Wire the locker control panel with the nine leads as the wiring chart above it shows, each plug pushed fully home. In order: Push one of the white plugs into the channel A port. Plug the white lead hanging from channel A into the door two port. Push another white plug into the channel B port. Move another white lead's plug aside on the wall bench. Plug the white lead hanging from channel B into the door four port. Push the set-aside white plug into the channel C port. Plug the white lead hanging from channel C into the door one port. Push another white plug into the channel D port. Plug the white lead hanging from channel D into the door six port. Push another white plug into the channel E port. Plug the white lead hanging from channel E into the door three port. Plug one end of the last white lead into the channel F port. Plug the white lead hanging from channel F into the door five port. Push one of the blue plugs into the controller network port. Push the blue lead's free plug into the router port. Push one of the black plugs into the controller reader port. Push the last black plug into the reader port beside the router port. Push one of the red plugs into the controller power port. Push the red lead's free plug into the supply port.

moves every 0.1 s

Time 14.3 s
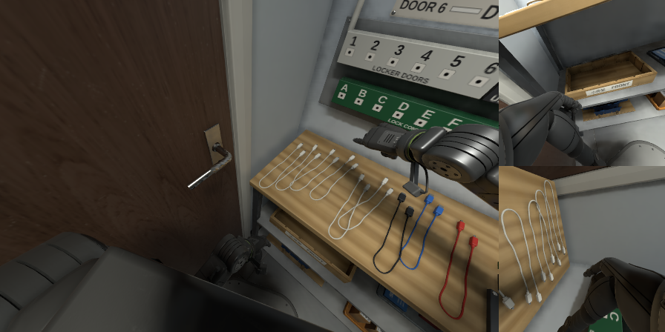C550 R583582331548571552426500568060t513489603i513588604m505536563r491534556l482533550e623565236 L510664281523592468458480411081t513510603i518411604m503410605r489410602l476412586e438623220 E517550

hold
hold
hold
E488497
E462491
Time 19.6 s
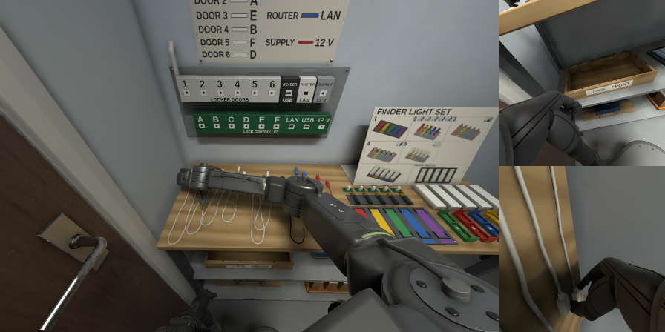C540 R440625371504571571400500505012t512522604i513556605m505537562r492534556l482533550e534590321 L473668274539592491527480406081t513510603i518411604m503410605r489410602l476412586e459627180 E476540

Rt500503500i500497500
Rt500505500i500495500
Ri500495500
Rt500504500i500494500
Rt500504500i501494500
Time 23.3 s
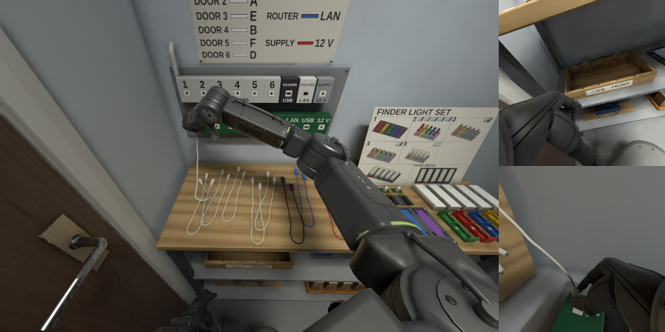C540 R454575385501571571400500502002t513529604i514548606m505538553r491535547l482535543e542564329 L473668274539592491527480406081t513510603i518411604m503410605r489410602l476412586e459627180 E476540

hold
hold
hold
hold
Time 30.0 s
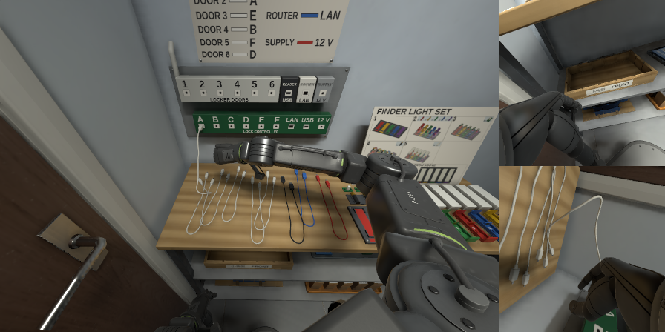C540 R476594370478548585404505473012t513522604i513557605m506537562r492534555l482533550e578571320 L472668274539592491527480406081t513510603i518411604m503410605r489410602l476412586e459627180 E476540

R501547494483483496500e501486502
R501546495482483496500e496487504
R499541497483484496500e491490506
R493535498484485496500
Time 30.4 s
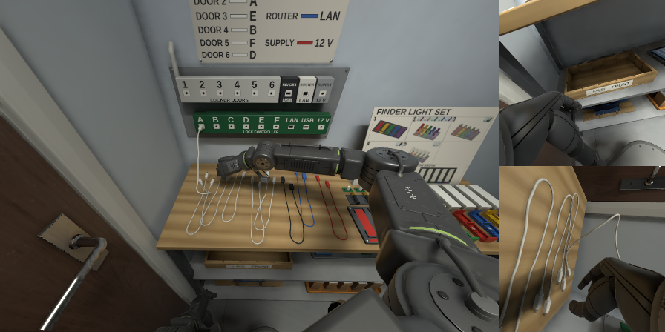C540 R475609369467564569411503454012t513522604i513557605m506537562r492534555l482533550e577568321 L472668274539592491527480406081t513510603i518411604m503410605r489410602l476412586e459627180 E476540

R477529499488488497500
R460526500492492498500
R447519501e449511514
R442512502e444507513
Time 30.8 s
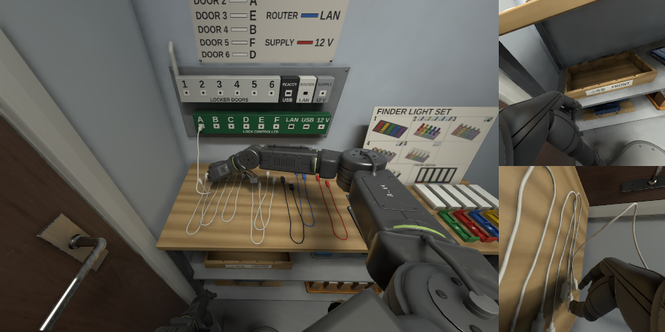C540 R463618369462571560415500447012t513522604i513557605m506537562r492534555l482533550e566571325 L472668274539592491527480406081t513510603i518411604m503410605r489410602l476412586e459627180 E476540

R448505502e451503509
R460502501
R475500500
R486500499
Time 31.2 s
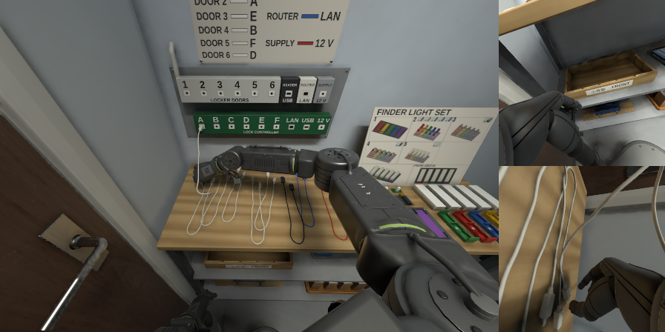C540 R451619370463571560416500446012t513522604i513557605m506537562r492534555l482533550e552572327 L472668274539592491527480406081t513510603i518411604m503410605r489410602l476412586e459627180 E476540

hold
R497499499
hold
R499499499
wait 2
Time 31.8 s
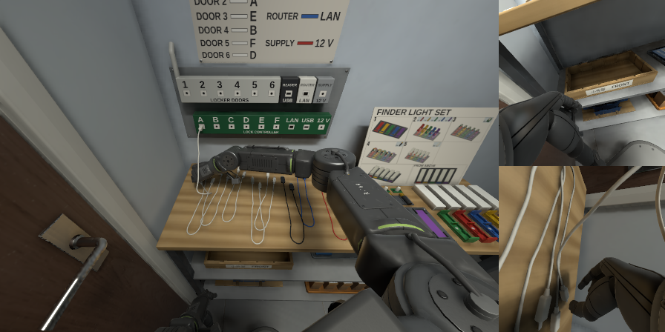C540 R450620370462571560415500447012t513522604i513557605m506537562r492534555l482533550e550572327 L472668274539592491527480406081t513510603i518411604m503410605r489410602l476412586e459627180 E476540

hold
R499506499500502500500t500503501i500496500
R497513499500503500500t500503500i501495499m500500499
R497517499t500501500i500498500m499500500
R498515499t500501500i500498500
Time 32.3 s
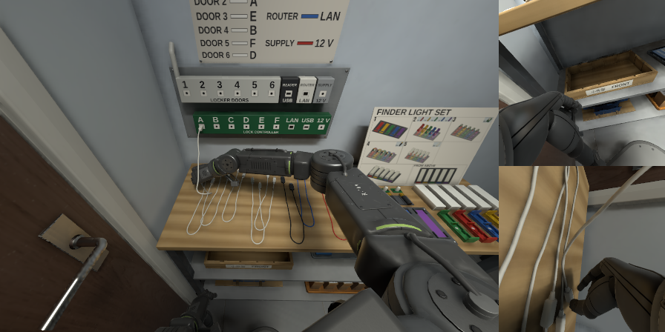C540 R449623370464571560414500448008t513524604i513553605m505537562r492534555l482533550e549574327 L472668274539592491527480406081t513510603i518411604m503410605r489410602l476412586e459627180 E476540

R499510499t500505499i500495499m500500499r500500499l501500500
Rt500501500i500499500m501500500r500500501
R500501499t500505499i501495499m500500499r500500499
Rt500499501i500503501m500500501r500500501
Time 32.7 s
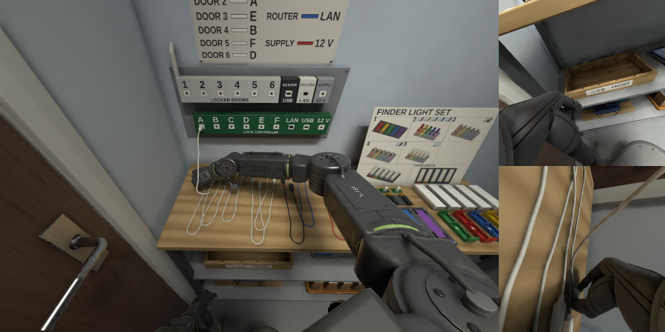C540 R449625370464571561414500449005t513527604i513551605m506537562r492534555l482533550e549575327 L472668274539592491527480406081t513510603i518411604m503410605r489410602l476412586e459627180 E476540

Rt500501501i500499501
Rt500501500i500499500
Rt501507498i501492498m500500499r500500499l500500499
Rt501512496i502488496m500500497r500500497l500500498
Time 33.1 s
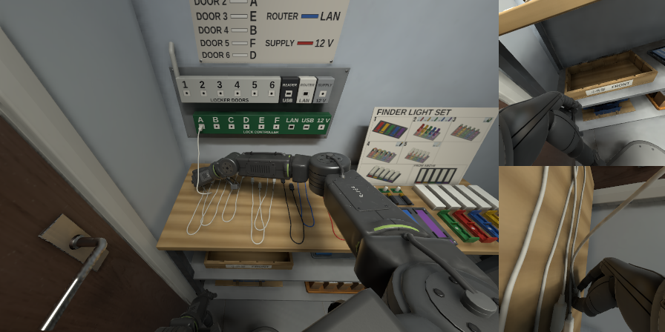C540 R449626370464571561414500449002t513528604i514549605m505537562r492534555l482533549e549575327 L472668274539592491527480406081t513510603i518411604m503410605r489410602l476412586e459627180 E476540

hold
Rm500500497l500500498
Rm500500497r500500498l500500498
Rt501510497r500500498
Rm500500497r500500498l501501498
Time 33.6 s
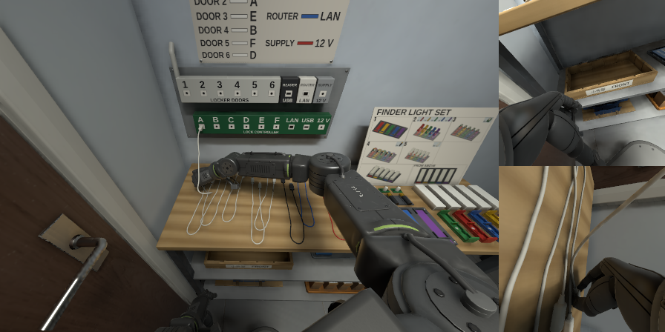C540 R449626370464571561414500449001t513529604i514549605m505537556r492533551l482534546e549575327 L472668274539592491527480406081t513510603i518411604m503410605r489410602l476412586e459627180 E476540

hold
Rm500500497r500500498l500501498
R501492498
R502479496
R507472497500504500500m500501498r500501498l500501498e510478504
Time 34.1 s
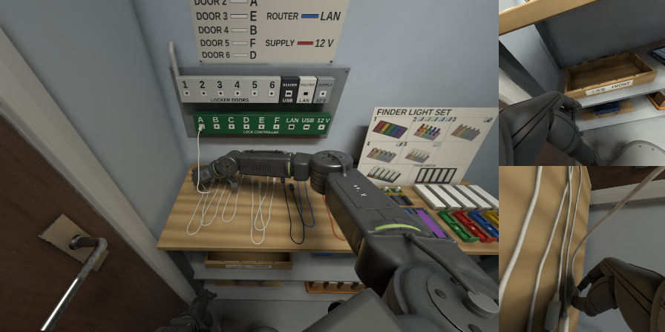C540 R449622370464571561414500449001t513529604i514549605m505537554r492533549l482535544e550574327 L472668274539592491527480406081t513510603i518411604m503410605r489410602l476412586e459627180 E476540

R515474500500511500500
R523480505500517500500
R528486508500521500500
R531488511500523500500r500501499
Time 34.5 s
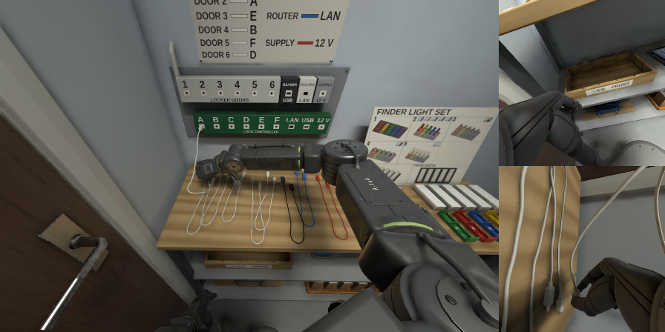C540 R457616372476571566406501465002t513529604i514549605m505538553r492534548l482536542e555567328 L472668274539592491527480406081t513510603i518411604m503410605r489410602l476412586e459627180 E476540

R532489513500524501500
R532486514500524501500
R531482513501524501500
R527472511501521500500
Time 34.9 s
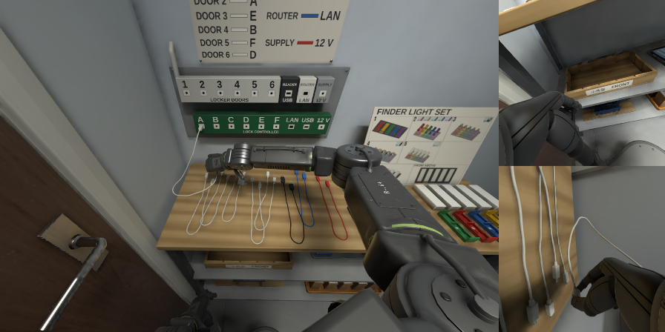C540 R468611376493571570400500491002t513529604i514549605m505538553r492535547l482536542e562569326 L472668274539592491527480406081t513510603i518411604m503410605r489410602l476412586e459627180 E476540

R521459507501516500500
R513445504
R507437500
R503433498e502466502
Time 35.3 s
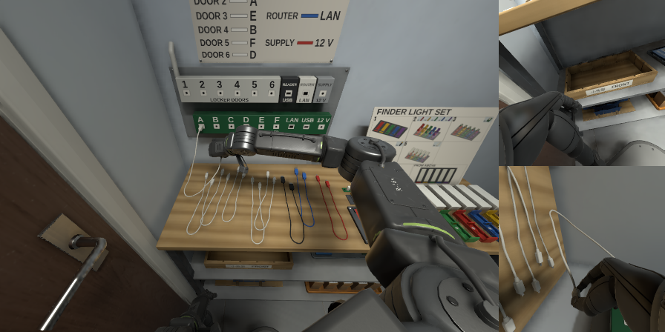C540 R472595378501570571400500501002t513529604i514549605m505538553r492535547l482536542e566563326 L472668274539592491527480406081t513510603i518411604m503410605r489410602l476412586e459627180 E476540

R501432497
R500432497
R499432497
R499432497
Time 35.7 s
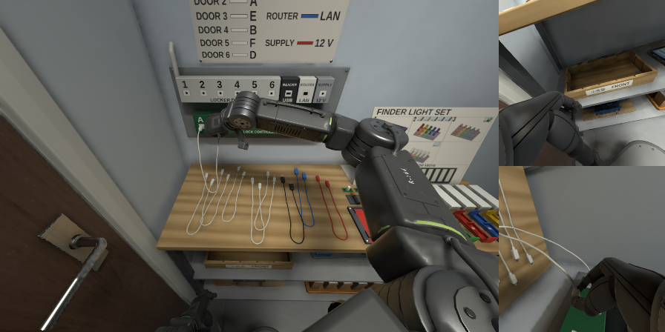C540 R473573377501570571400500502002t513529604i514549605m505538553r492535547l482536542e566553326 L472668274539592491527480406081t513510603i518411604m503410605r489410602l476412586e459627180 E476540

R499431496
R499431496e489467498
R500431496
R495435497
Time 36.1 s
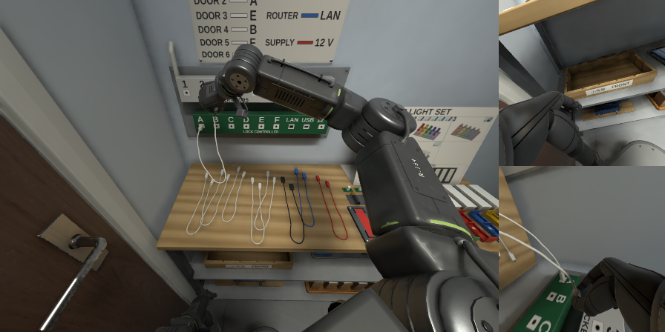C540 R472551377501571571400500501002t513529604i514549605m505538553r492535547l482536542e562543326 L472668274539592491527480406081t513510603i518411604m503410605r489410602l476412586e459627180 E476540

R485441497500501500500
R475460502
R466485510
R468506517
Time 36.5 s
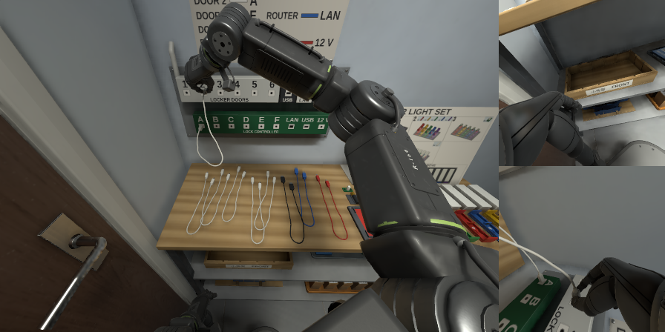C540 R465539379502571570400500502002t513529604i514549605m505538553r492535547l482536542e553535326 L472668274539592491527480406081t513510603i518411604m503410605r489410602l476412586e459627181 E476540

R478516520
R489516517501500500500
R496511511
R499505505
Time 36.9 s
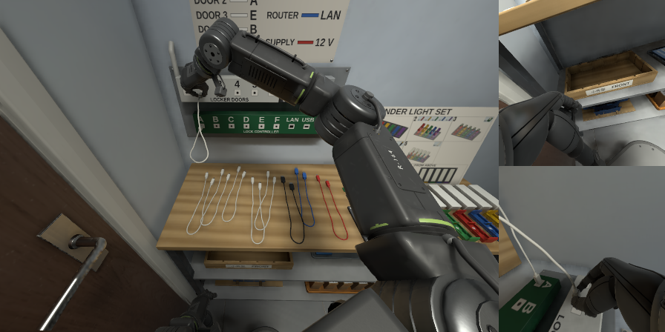C540 R461544384502571570400500502002t513529604i514549605m505538553r492535547l482536542e546537326 L472668274539592491527480406081t513510603i518411604m503410605r489410602l476412586e459627180 E476540

hold
R500501500
hold
hold
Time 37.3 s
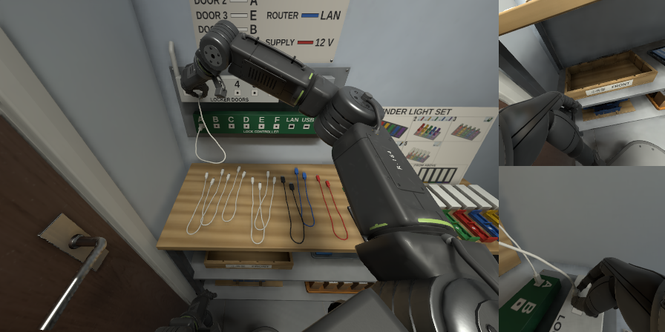C540 R461544384502571571400500502002t513529604i514549605m505538553r492535547l482536542e546538327 L472668274539592491527480406081t513510603i518411604m503410605r489410602l476412586e459627180 E476540

hold
hold
hold
hold
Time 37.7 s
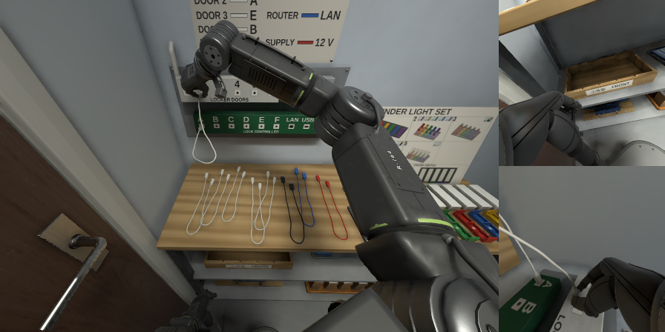C540 R461544384502571571400500502002t513529604i514549605m505538553r492535547l482536542e546538327 L472668274539592491527480406081t513510603i518411604m503410605r489410602l476412586e459627180 E476540

hold
hold
hold
hold
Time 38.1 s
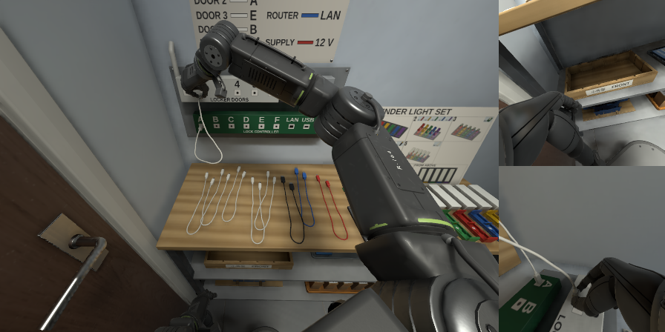C540 R461544384502571571400500502002t513529604i514549605m505538553r492535547l482536542e546538327 L472668274539592491527480406081t513510603i518411604m503410605r489410602l476412586e459627180 E476540

R500499501
R501500503
R501500505
R501500506501500500500
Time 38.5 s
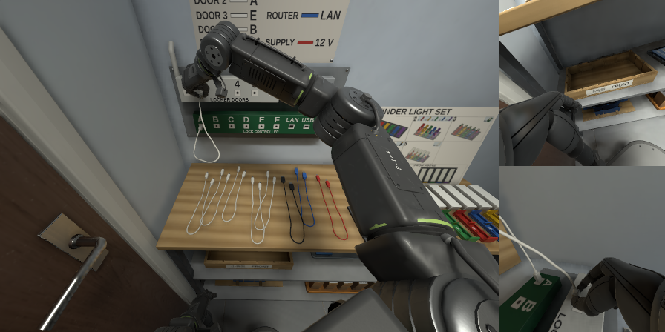C540 R461545386502571571400500502002t513529604i514549605m505538553r492535547l482536542e546538327 L472668274539592491527480406081t513510603i518411604m503410605r489410602l476412586e459627180 E476540

R500500505508500500500
R500500502516500500500
R500501501522500500500e516504500
R501503500525500500500
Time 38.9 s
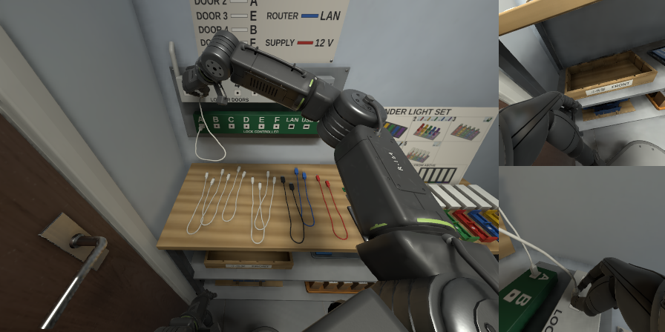C540 R461544387502558581400500502002t514529604i514549605m505538553r492535547l482536542e548539327 L472668274539592492527480406081t513510603i518411604m503410605r489410602l476412586e459627181 E476540

R501503500526500500500
R500503499526499499500
R500503499526500499500
R500503500525500499500
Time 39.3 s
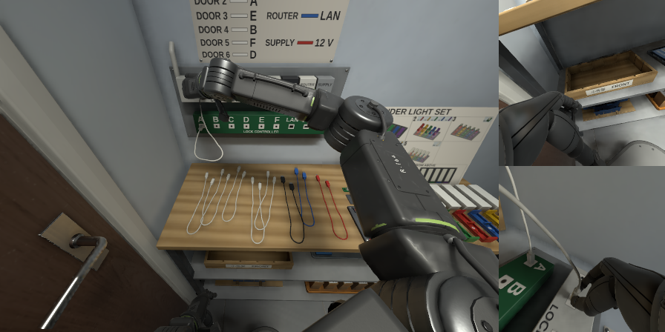C540 R461545387502533594400500502002t514529604i514549605m505538553r492535547l482536542e553542328 L472668274539592491527480406081t513510603i518411604m503410605r489410602l476412586e459627181 E476540

R500502500518500500500
hold
hold
R501499500502500500500
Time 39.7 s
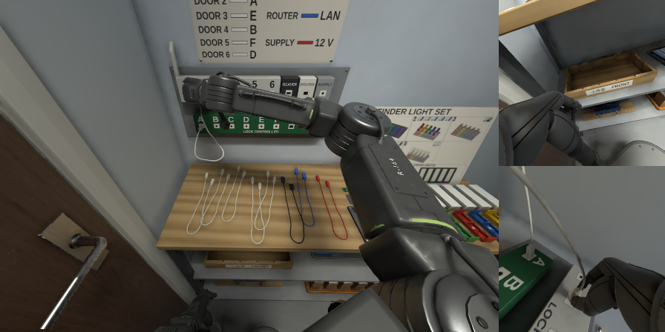C540 R461545387502521598400500502002t513529604i514549605m505538553r492535547l482536542e554545328 L472668274539592491527480406081t513510603i518411604m503410605r489410602l476412586e459627181 E476540

hold
hold
hold
hold
hold
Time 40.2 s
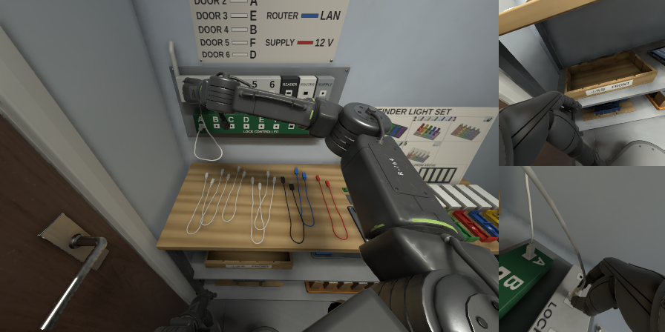C540 R461545387502521598400500502002t513529604i514549605m505538553r492535547l482536542e554546328 L472668274539592491527480406081t513510603i518411604m503410605r489410602l476412586e459627181 E476540

R501500501t501517494i502483493m500500501r499501501l500499501
R502501502t503527487i505474486
R503502504t504530485i506471484
R503502506r500500499
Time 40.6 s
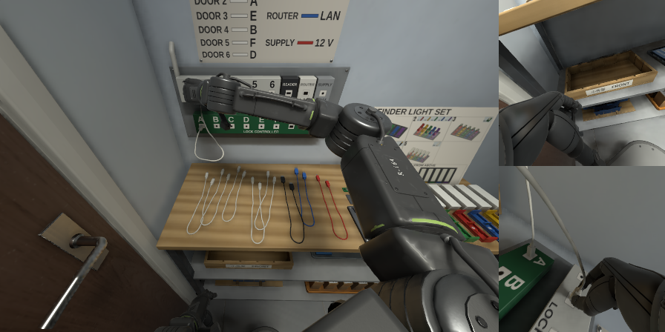C540 R461545388502521598400500502000t513530604i513548605m505538553r491536548l482535543e555546328 L472668274539592491527480406081t513510603i518411604m503410605r489410602l476412586e459627181 E476540

R503502508i506471483m500500499
R504502511
R504503513
R505504515
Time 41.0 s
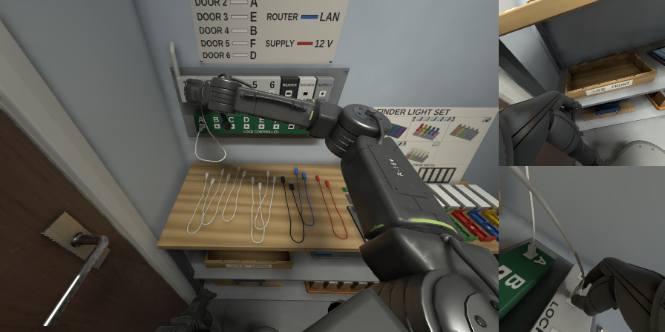C540 R461545390501520598400500501000t514531604i514548605m506538553r491536547l482535543e555546329 L472668275539592492527480406081t513510603i518411604m503410605r489410602l476412586e459628182 E476540

R505504516
R505505517
R504504518
hold
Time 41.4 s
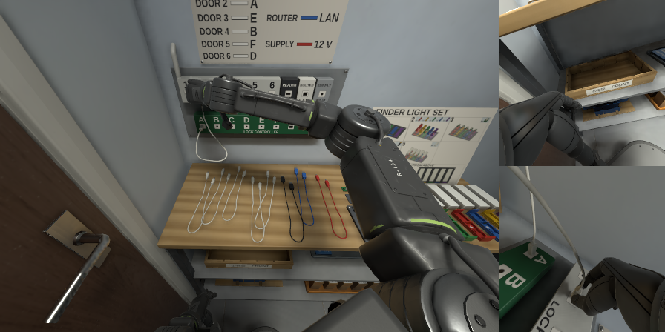C540 R461545391501520598400500501000t514531603i514549605m506538553r491536547l482535543e555547330 L472668275539592492527480406081t513510603i518411604m503410605r489410602l476412586e459628183 E476540

R503504517
hold
hold
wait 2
R504503515
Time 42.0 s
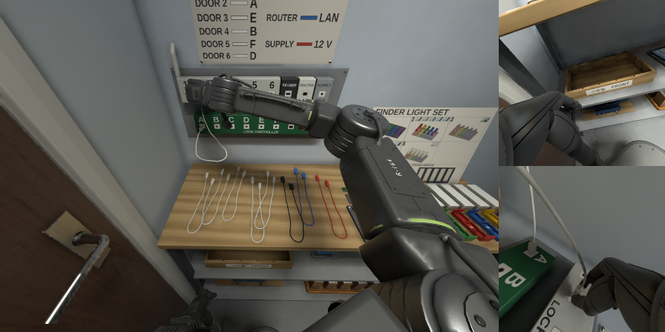C540 R461545392501520598400500501000t514531603i514548605m506538553r491536547l482535543e554547330 L472668275539592492527480406081t513510603i518411604m503410605r489410602l476412586e459628182 E476540

hold
R504503515
hold
hold
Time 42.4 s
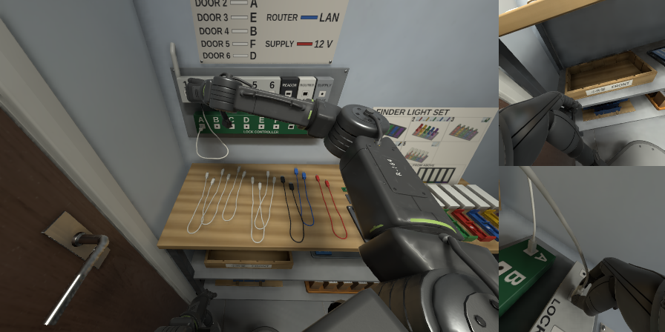C540 R461545392501520598400500501000t514531603i514549605m506538553r491536547l482535543e554547330 L472668275539592492527480406081t513510603i518411604m503410605r489410602l476412586e459628182 E476540

hold
hold
hold
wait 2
R503503509t501518493i503481492
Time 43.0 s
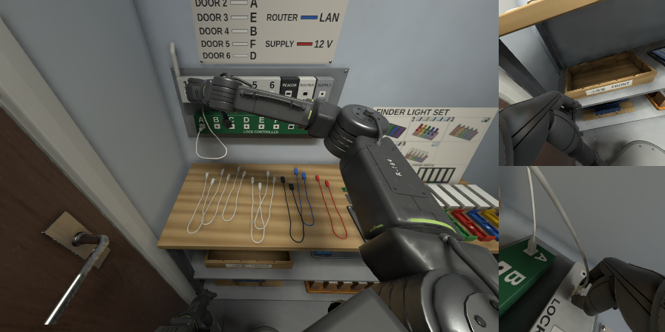C540 R461545392501520598400500501000t514531603i514549605m506538553r491536547l482535543e554547330 L472668275539592492527480406081t513510603i518411604m503410605r489410602l476412586e459628182 E476540

R502502506t500503499i500497499
R501501503t500499500i500501500
R500501501t500498500i499501500
R500499497t500498500i500500499
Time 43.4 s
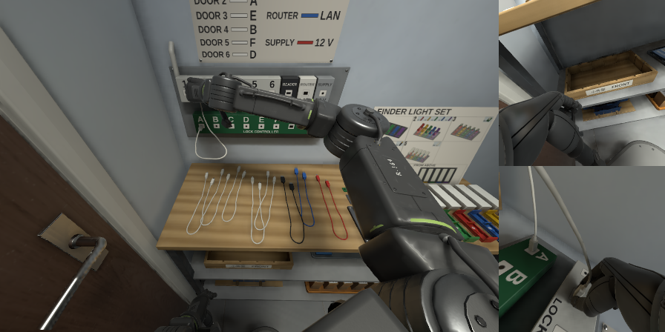C540 R461545391502521598400500502003t513529604i513551605m506538553r491536547l482535543e554546328 L472668274539592491527480406081t513510603i518411604m503410605r489410602l476412586e459627180 E476540

R500497494t500498500i500502500
R501488486t500494500i500505500m500499502r500500501l500500501
R504480476499500500500i500505500m500500504r500499503
R514478469493500500500m500499507r500497504l501499505
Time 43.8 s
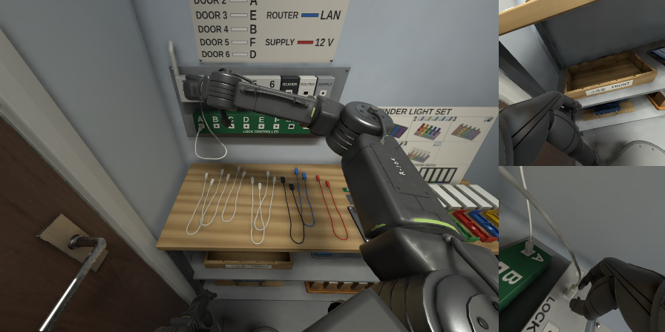C540 R462542387502521598400500502011t513524604i513556605m506537555r491535549l481535544e555545327 L472668274539592491527480406081t513510603i518411604m503410605r489410602l476412586e459627180 E476540

R525481466486500500500t499498501i499501500m500499506r500499505l500499503e524481492
R535490466481500500500m500500505e532483490
R539501467478500500500m500500503r500500502l500500501
R533521472479501500500r500500502
